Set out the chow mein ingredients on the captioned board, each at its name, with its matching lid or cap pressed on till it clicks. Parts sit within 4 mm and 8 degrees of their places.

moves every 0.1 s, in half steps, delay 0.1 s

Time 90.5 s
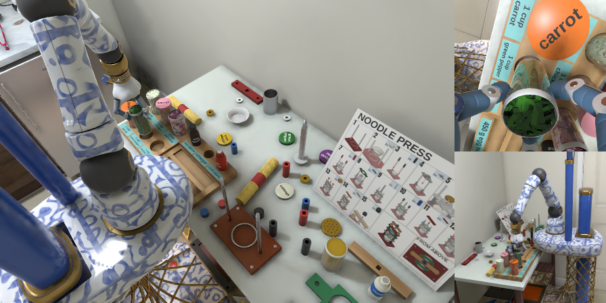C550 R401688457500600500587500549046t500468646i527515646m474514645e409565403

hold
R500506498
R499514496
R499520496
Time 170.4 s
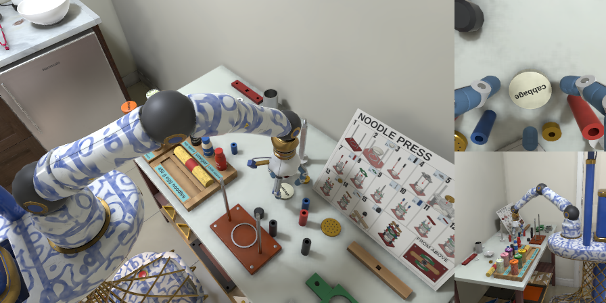C550 R520711392500600500544500590070t500457647i537521647m463521647e463601357

R500500500
hold
R500502502
R504514503
R505528503
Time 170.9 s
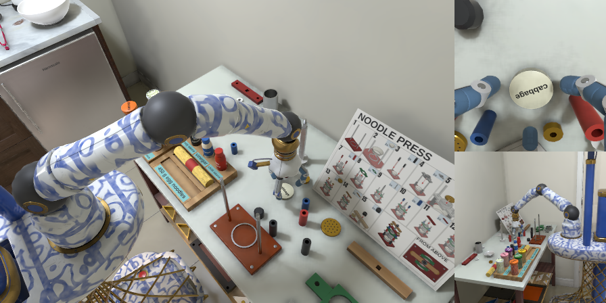C550 R521711392500600500544500590070t500457647i537521647m463521647e464601357

R505530503
R504522501
R500520500
R500520500t500503500i497498500m503499500
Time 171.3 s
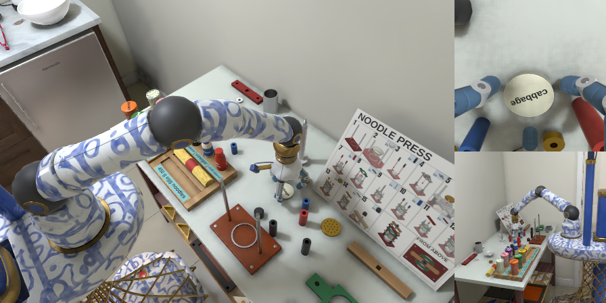C550 R522716392500600500544500590070t500457647i537521647m463521647e465606358

R500514500t500509500i493496500m508496500
R500506500t500512500i489494500m511494500
Rt500512500i489494500m510494500
Rt500506500m505497500
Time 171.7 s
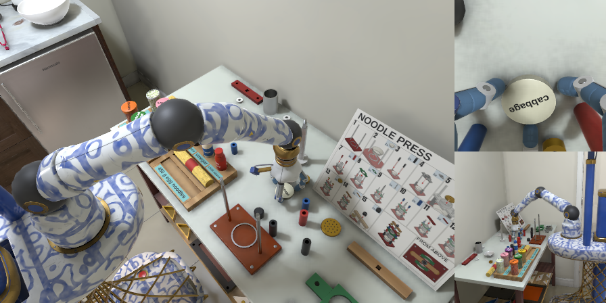C550 R521719393500600500544500590058t500465647i534519647m469518647e466607358

Rt500507497i492495497m509494496
Rt500515494i482490493m519488491
R500502498t500521491i474485488m527483486
R498480500m525484488
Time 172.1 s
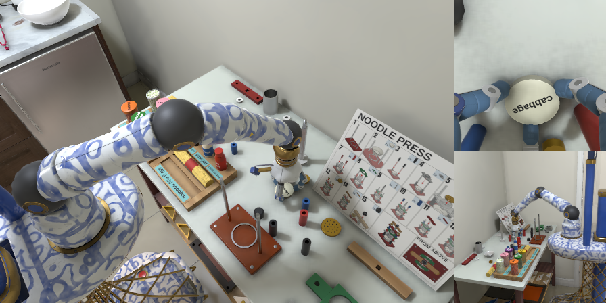C550 R522719393500600501544500590050t500468646i531517646m472517646e466607358

R495456503
R483426513i475486489
R470408524
R455408538
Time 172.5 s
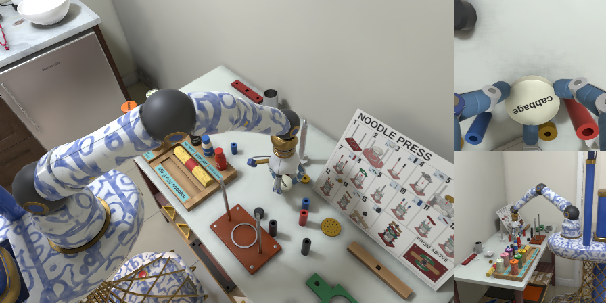C550 R519708394501600500544500590050t500469646i530517646m472517646e463601358

R443416549
R432426559
R426438562
R423446568
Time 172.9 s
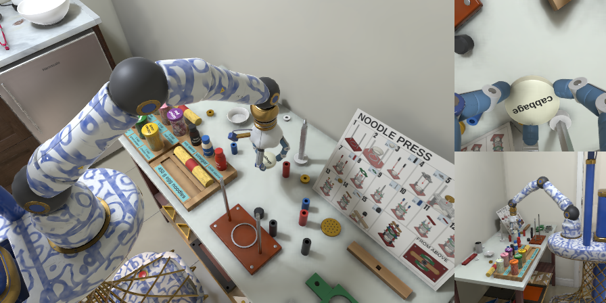C550 R507691405501600500543500590050t500469646i530517646m472517646e454586361

R420454571502500502500
R417458573e461466522
R416462570e461472522
R415466572i474487489e462474527
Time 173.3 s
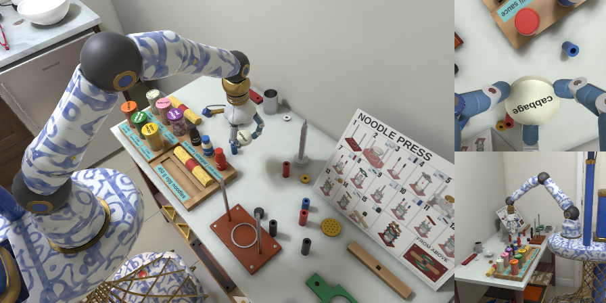C550 R489681420501600500543500590050t500469646i530517646m472517646e444576367

R415470572e463480531
R415474574e464484533
R413480574e468488534
R413486574e472494535
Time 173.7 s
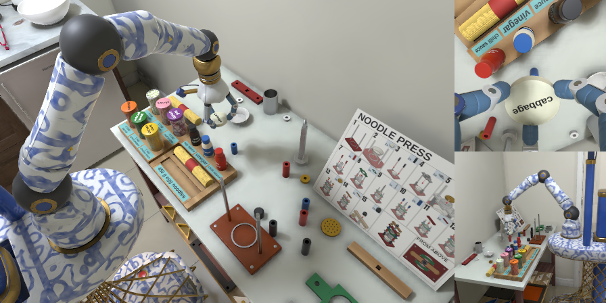C550 R471675435500600500543500590050t500469646i530518646m472516646e436572373

R413490576
R413494576
R413498576502500500500
R413504576
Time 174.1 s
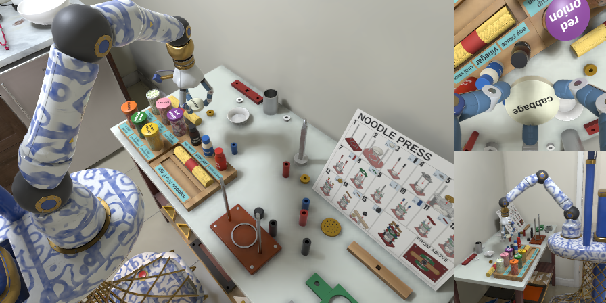C550 R452673450500600499543501590050t500469646i530518646m472516646e430571382

R413508574
R413514574
R413516576
R413518576
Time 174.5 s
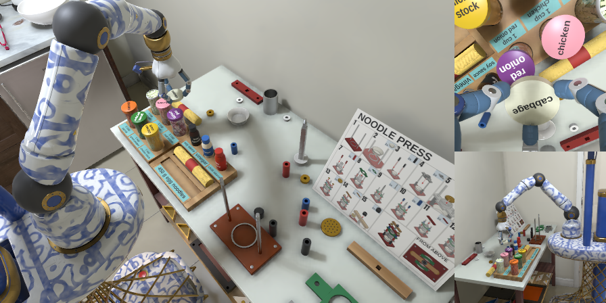C550 R433676466500600500543500590050t500469646i530518646m472516646e424575393

R415520572
R416524570
R421526567e472542555
R438526552m526485488e476538546
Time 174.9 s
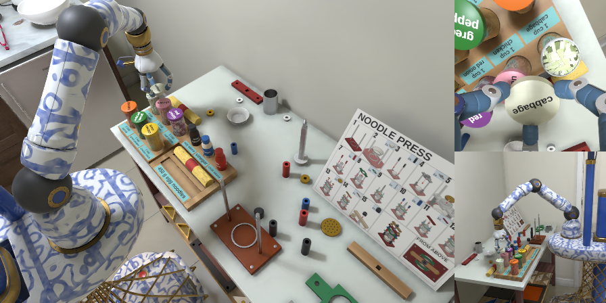C550 R415680481500600499544501590050t500469646i530518646m472516646e418582406

R458524536502500498500e483530531
R478516518e490516516
hold
hold
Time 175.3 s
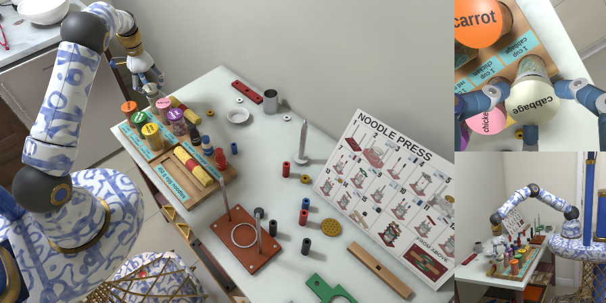C550 R407685488500600500544500590050t500469646i530518646m472517646e414589414

hold
hold
hold
R504508501
R506516501
